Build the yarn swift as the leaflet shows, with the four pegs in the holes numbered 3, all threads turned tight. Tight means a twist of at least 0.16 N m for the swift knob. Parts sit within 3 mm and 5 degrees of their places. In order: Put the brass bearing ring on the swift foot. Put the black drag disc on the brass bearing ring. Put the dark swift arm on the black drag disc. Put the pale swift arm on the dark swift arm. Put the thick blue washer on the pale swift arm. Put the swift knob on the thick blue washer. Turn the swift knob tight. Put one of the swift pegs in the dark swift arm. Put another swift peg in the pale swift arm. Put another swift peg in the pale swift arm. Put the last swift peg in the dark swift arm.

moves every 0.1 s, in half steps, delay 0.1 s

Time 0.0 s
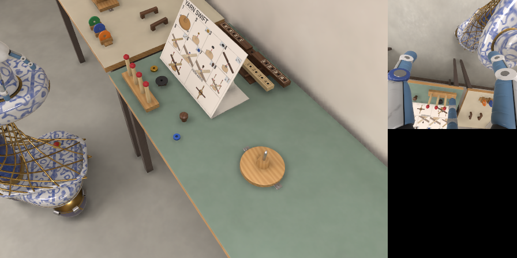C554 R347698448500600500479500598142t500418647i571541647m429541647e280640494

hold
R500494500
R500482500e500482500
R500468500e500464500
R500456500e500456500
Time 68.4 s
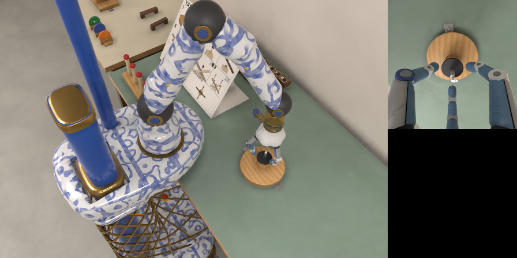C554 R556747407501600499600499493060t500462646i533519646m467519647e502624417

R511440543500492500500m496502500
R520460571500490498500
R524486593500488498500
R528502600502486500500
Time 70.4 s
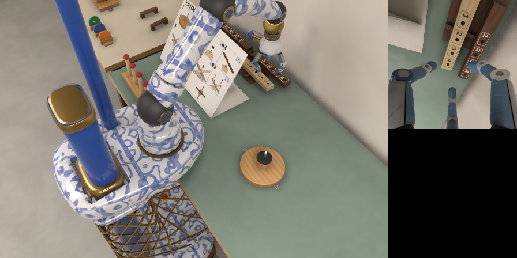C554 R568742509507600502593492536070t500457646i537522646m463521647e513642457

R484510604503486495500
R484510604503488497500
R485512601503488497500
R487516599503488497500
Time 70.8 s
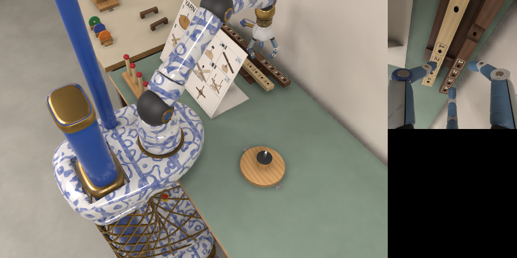C554 R563745535509600504588490546070t500457646i537522646m463521647e513656472

R487518589502488498500
R491520563502490498500
R496520538
R498510517504498499500
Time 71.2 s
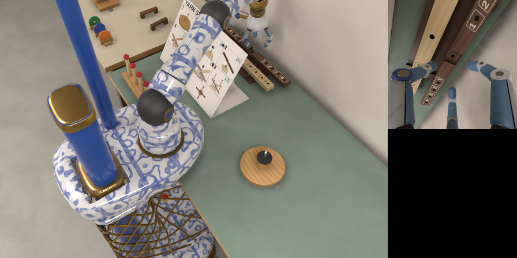C554 R561748551510599505584489552070t500457646i537522646m463521647e513668480

hold
hold
R502500500
hold
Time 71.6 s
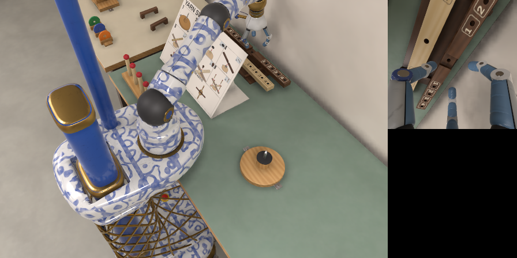C554 R560750553510599507584488553070t500457646i537522646m463521647e513670481

hold
hold
R498514500
R496530501
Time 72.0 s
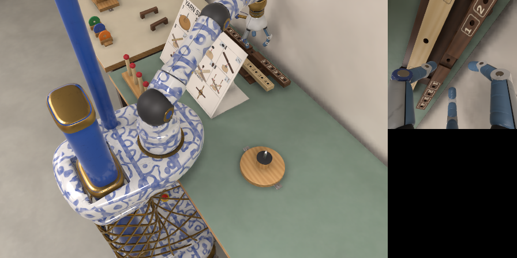C554 R560750553510599507584488553070t500457646i537522646m463521647e513670481

R497534503500498500500
R498530500
R498518500
hold
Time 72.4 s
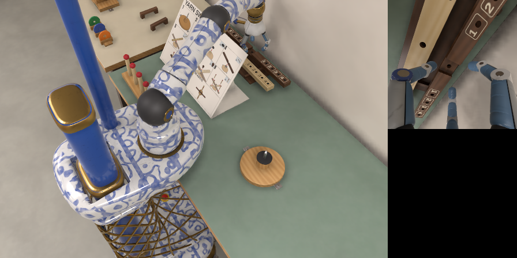C554 R560757553510599507584488554070t500457646i537522646m463521647e513673482

R500500500
hold
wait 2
R502506502
R505512503
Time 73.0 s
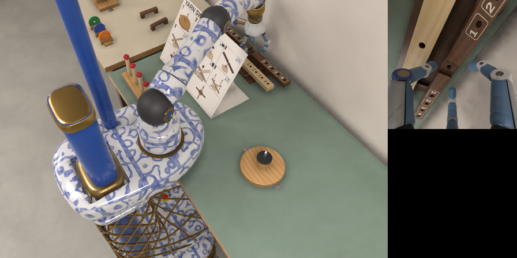C554 R560758553510599507584488554070t500457646i537522646m463521647e513673482

R505516503
R502516502
R500516500
R500518500
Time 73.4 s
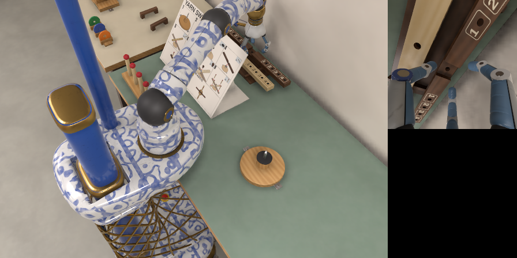C554 R561761554510599507584488554070t500457646i537522646m463521647e514677483

R500518500
R500516500
hold
R500502500
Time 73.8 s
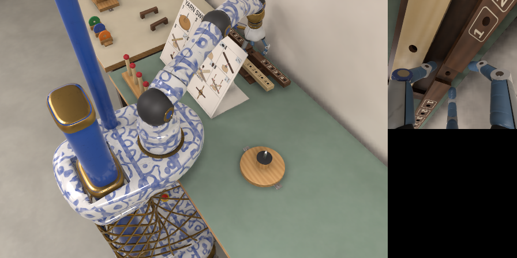C554 R561765554510599507584488554070t500457646i537522646m463521647e514679483

hold
Rt500505500i496497500m505497500
Rt500511500i491495500m510495500
Rt500512500i490494500m510494500
Rt500504500i497498500m503499500
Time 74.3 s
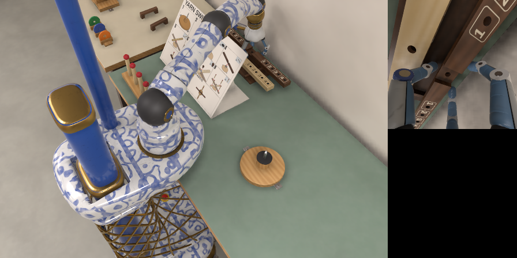C554 R561765554510599507584488554062t500461647i534520646m466519647e514679484

Rt500502499i497498499m503498499
Rt500505498i494496498m507496497
Rt500508497i490494497m511493496
Rm509494497
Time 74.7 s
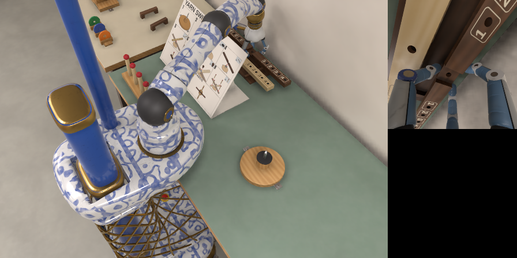C554 R561765554510599507584488554048t500467646i527516645m474516645e514679484

Rt500511497i492493497m508493497
Rt500512497i495493498m505493498
hold
Rm503493499
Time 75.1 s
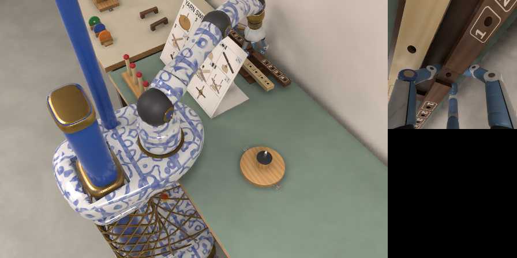C554 R561765554510599507584488554041t500468646i522515645m479515645e514679484

hold
R500492500t500511497i497492498m502492498
R500478500
R501460496
R502448489i498492499
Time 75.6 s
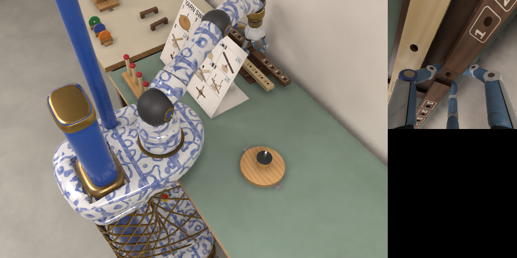C554 R561762554510599507583488554041t500467647i522515645m478514645e514678483

R507448468i499492499m501492499
R514454433
R519462408
R520472397
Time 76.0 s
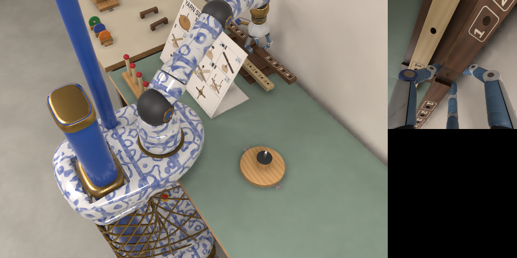C554 R563752544510599507583487554041t500467647i523514645m478514645e514665477

R522478397497502503500
R522480397i499492498m500492498e513448438
R522482397
R522482397
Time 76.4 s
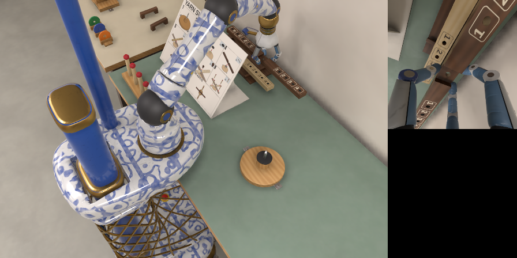C554 R569748521510599506584488553041t500466647i523514645m478513645e516650464

R522482397
R522482397
R522482397498500502500
R522482397
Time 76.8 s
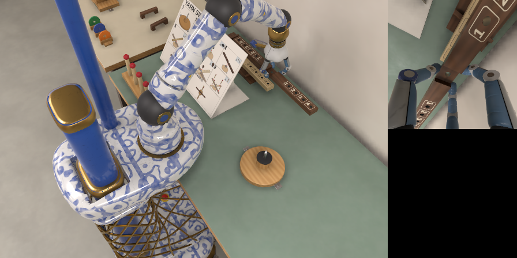C554 R574744498510599506584489553041t500466647i523514645m478513645e516640450

R522482397
R522484397
R522484397
R523482399
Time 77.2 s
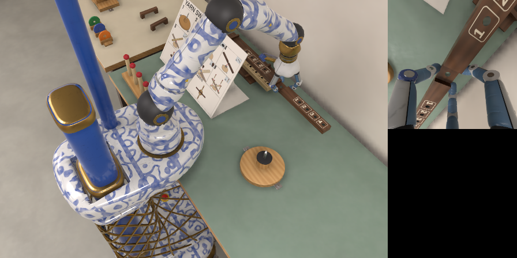C554 R581740472509599506584489553041t500466647i523514645m478513645e516634435

R523482399
R520484397498500502500
R516484396
R510482395t500513496i500492499m500493499
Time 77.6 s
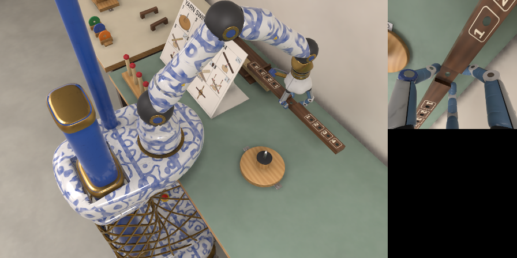C554 R585737452508600506584490554041t500466647i523514645m478513645e516632427

R500482398
R484482399
R463484406
R441486419
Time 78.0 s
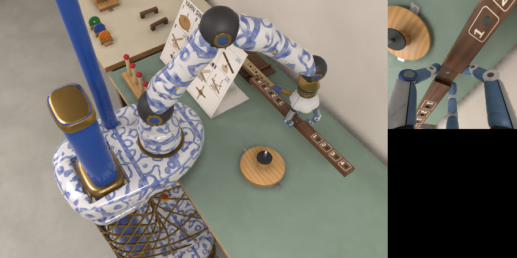C554 R584734430508600506584490554042t500466647i523514645m478513645e512629418

R426490432498502502500
R420494442
R431502458
R454512475
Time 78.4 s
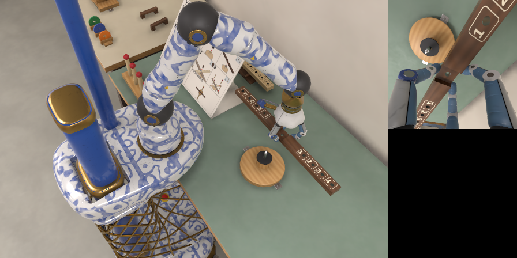C554 R568733415508600505584490553042t500466647i523514645m478513645e500622413

R479512488
R493506495
hold
hold
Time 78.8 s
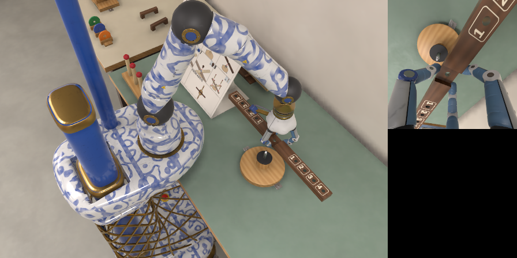C554 R564735412507600505584491553042t500466647i523514645m478513645e497621412

R500498500
hold
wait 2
R488504492498500500500
R476510485498500502500
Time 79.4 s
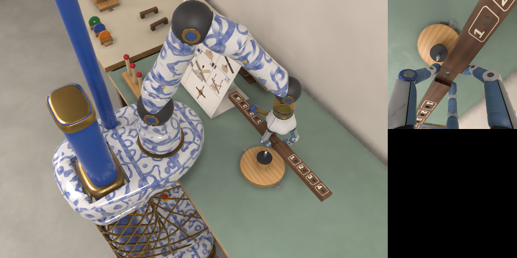C554 R564735412507600505584491553042t500466647i523514645m478513645e497621412

R472520484498500502500
R474530485498500502500
R484528491
R495520497
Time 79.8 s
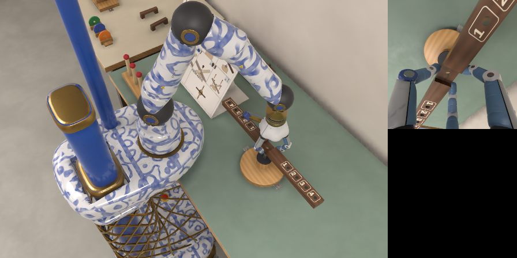C554 R558741408506600504584493553042t500466647i523514645m478513645e497621411

R500516500
R500514502498500500500
hold
R500502500
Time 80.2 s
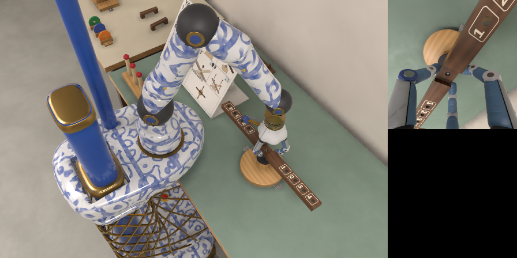C554 R558744408505600503584494553042t500466647i523514645m478513645e499622411

hold
hold
hold
R500502500
R500506500
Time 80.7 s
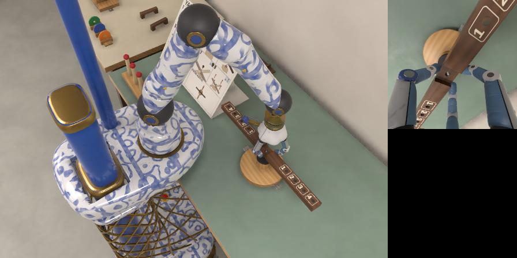C554 R558745408506600503584494553042t500466647i523514645m478513645e500623411

R500506500
R500506500
R500510500
R500514500
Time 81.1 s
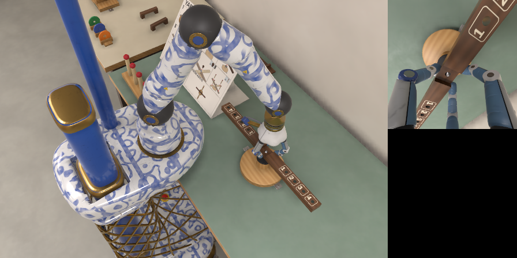C554 R558746408506600503584494553042t500466647i523514645m478513645e501623411

R500514500
R500516500
R498516500
R498514500
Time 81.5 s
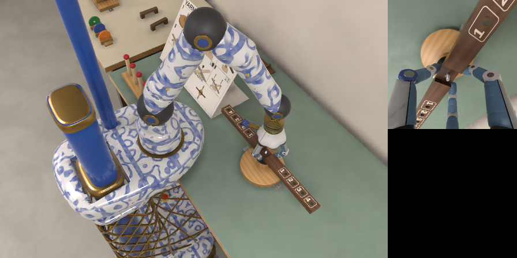C554 R558750408505600503584494553042t500466647i523514645m478513645e504625410

R500508500
hold
hold
R500500500t500510497i499496499m501496500
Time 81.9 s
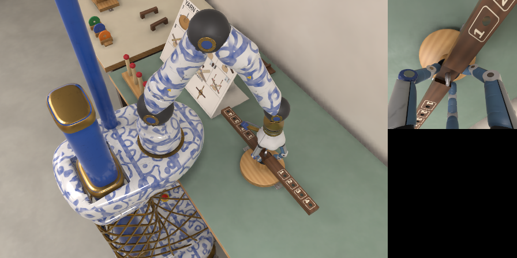C554 R558752408505600503584494553042t500466647i523514645m478513645e506625410

Rt500503499i500498500m500498500
Rt500499500i501500500m499500500
Rt500498500i502500500m499500500
Rt500498500i502501500m498501500
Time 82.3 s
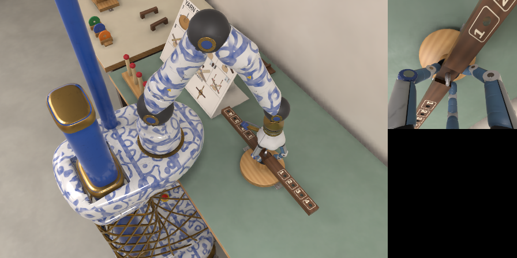C554 R558752408505600503584494553044t500465647i523514645m478514645e506625410

Rt500498500i503501500m497501500
Rt500495500i508504500m492504500
Rt500494500i509504501m490505501
Rt500496500
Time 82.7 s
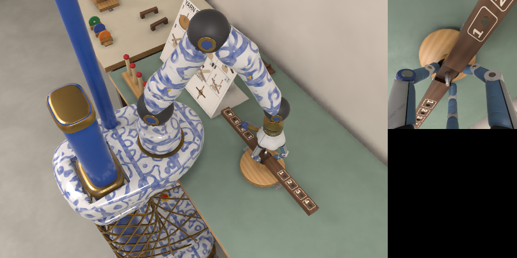C554 R558752408505600503584494553050t500462647i526516646m475515646e506625410

Rt500499500
Rt500502499i502501500
Rt500502500
Rm499500500
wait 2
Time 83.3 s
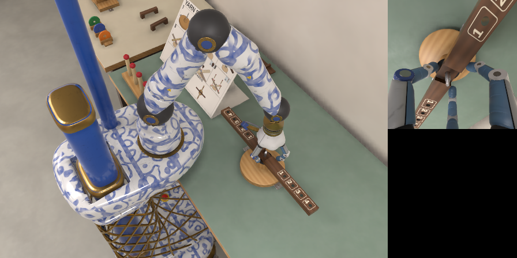C554 R558752408506600503584494553063t500460647i534519646m466520646e506625410

R500484500
R500468500
R498456500
R501448504t500497500i503502500m497501500
